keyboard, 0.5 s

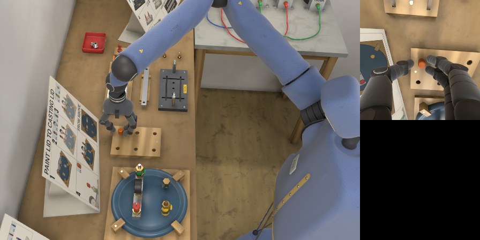R -143 1344 1049, 0 100 -1, 100 0 0, 28, tips 0 -26 177, 15 25 178, -15 25 178. Base. Camera 1389, 5 77 64, 100 -7 0

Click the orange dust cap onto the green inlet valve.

> x16 thumb 0 8 0 index 0 -9 0 middle 0 -10 0
